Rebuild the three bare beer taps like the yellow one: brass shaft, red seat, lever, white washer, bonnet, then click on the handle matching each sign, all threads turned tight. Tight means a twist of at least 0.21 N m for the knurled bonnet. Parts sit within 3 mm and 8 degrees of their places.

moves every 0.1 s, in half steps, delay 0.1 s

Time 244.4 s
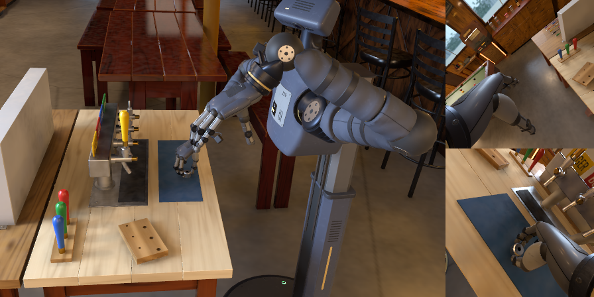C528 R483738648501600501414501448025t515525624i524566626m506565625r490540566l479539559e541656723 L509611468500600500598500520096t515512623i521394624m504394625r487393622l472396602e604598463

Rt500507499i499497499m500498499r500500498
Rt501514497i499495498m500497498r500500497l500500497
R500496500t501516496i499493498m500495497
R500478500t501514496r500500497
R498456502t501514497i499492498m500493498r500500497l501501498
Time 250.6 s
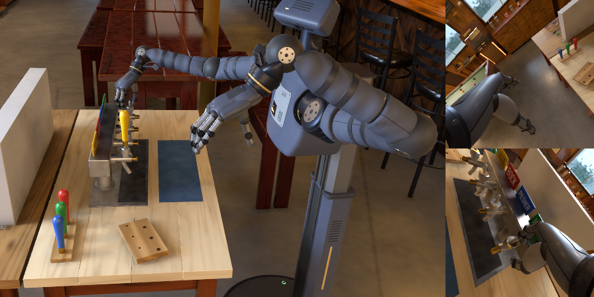C528 R415695706501600499432500427038t515521624i524574626m506573625r490539564l479539559e503650705 L509611468500600500598500520096t515512623i521394624m504394625r487393622l472396602e604598463

R555496445m500502500r500501501
R567496470r500501501
R547498508r500500501
R495500554
R449502570
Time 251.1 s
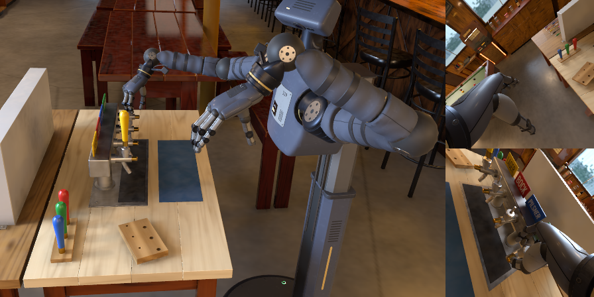C528 R426694699500600500432500427036t515521624i523572625m506573625r490540565l479539559e518652715 L510611468500600500598500520096t515512623i521394624m504394625r487393622l472396602e604598463

R427504550m498493499
R438506514i498494499m498488498
R484502472i499493499m500497500
R529496444i500499500e549518535
R557496447e571514553
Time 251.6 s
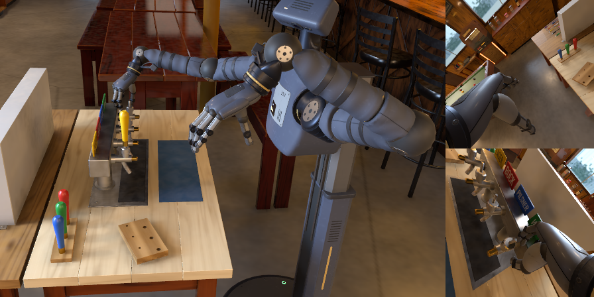C528 R414695705501600499432500427036t515521624i523572625m506571625r490540566l479539559e504651705 L508611468500600500598500520096t515512623i521394624m504394625r487393622l472396602e604598463

R569498474m500501500e575498555
R545498514
R491500555
R446504567
R425504547
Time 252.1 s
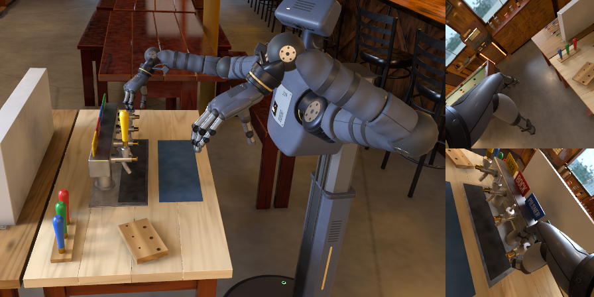C528 R425694702500600499432499426040t515521624i523572626m509580626r490540566l479539559e516652714 L510611468500600500598500520096t515512623i521394624m504394625r487393622l472396602e604598463

R443504513m498489498
R491502471i499494499m500497500 L497496508
R531498443m500499500 L506496503
R557496447i500499500m500501501
R566496476i500501500m500501500 L504500496
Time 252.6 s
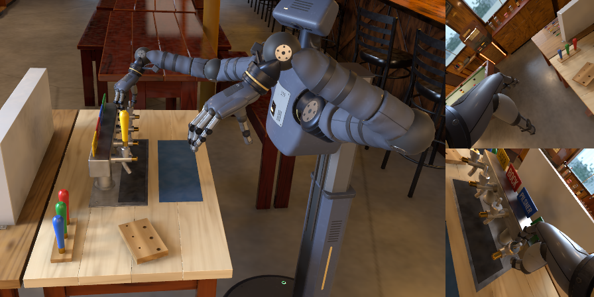C528 R417695701501600500432500427036t515521624i524572625m506571625r490540566l479539559e509652708 L508610469500600500598500520096t515512623i521394624m504394625r487393622l472396602e604598463

R539498518 L498502498
R484500561
R444504565
R428504546 L494500503
R447504507i498492500m498490498
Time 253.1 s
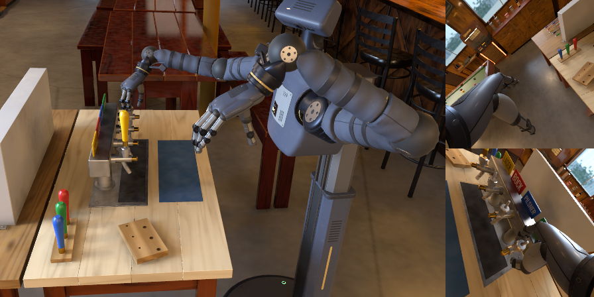C528 R421694704500600499433499426044t515521624i526580626m507580627r490540566l479539559e511652710 L510611467500600500598500520096t515512623i521394624m504394625r487393622l472396602e604598463

R495500465i499494500m500498500
R536498441i500498500e553522537
R559496451i500500499e571510553
R568496480i500501500m500501500
R534498521
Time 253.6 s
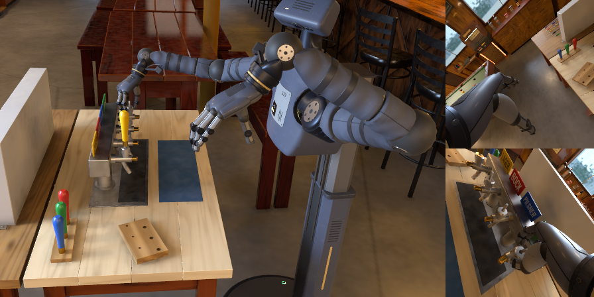C528 R421695699500600500432500427036t515521624i524571625m506572625r490540566l479539559e513653711 L509610468500600500598500520096t515512623i521394624m504394625r487393622l472396602e604598463

R478500562 L498500502
R440504563
R426506543m497489498
R440504517i497492499m499491498
R472500503i499495499m500498499 L499496508
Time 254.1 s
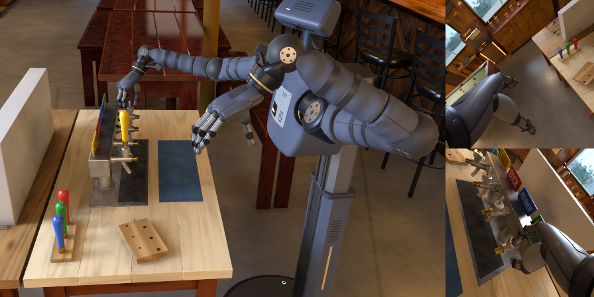C528 R416695707500600499432500427039t515521624i525576626m506574625r490540566l479539559e505650706 L509611467500600500598500520096t515512623i521394624m504394625r487393622l472396602e604598463

R494496499i500499500
Rm500503501
hold
R508502483 L500502498
R526502458 L500500500
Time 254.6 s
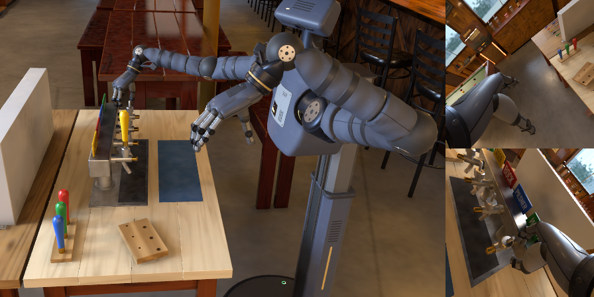C528 R413694707500600500432500427036t515521624i524572626m506571625r490540566l479539559e501649703 L509610468500600500598500520096t515512623i521394624m504394625r487393622l472396602e604598463

R544502442
R560498457 L502498502
R570498486
R533498529
R478500566
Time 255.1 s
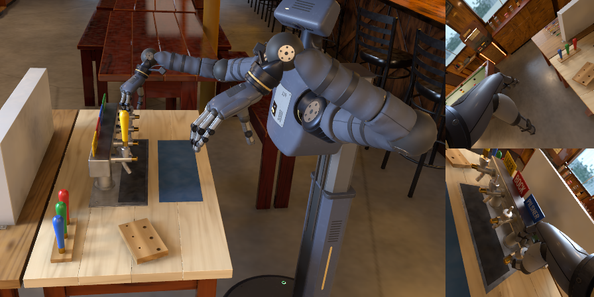C528 R425694698500600500432500427037t515520624i524572626m506573625r490540566l479539559e517653714 L509611468500600500598500520096t515512623i521394624m504394625r487393622l472396602e604598463

R436504562
R422506539m497488499
R454506500i497492499m499491499
R506500460i499496499m500498499
R544496440i500499500m500501500e560518544
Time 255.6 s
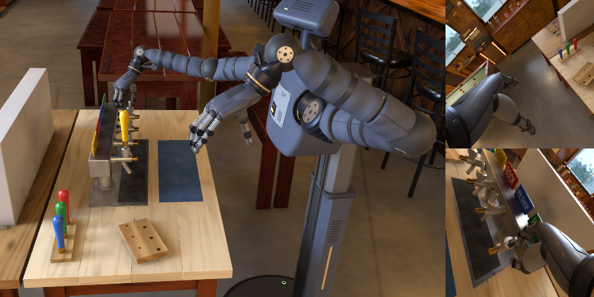C528 R414695706501600499432500427036t515521624i524573626m506572626r490540566l479539559e503650704 L508611468500600500598500520096t515512623i521394624m504394625r487393622l472396602e604598463

R561494453
R566498486
R523500532 L498502500
R469502569 L498500502
R434504560
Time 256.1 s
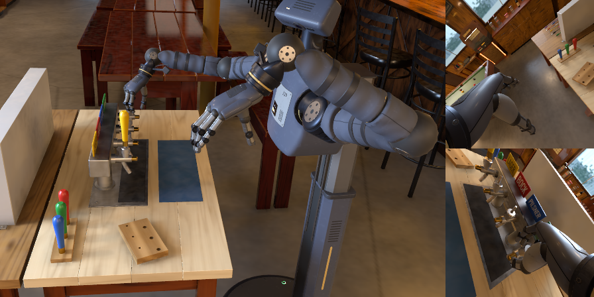C528 R426694700500600500432500427037t515521624i524572626m507574626r490540566l479539559e518652715 L510611468500600500598500520096t515512623i521394624m504394625r487393622l472396602e604598463

R425506533m497487498 L492500503
R458504494i497491499
R510498457m500499499
R546496440i500499500m500501500
R562494458i500501500 L508498497
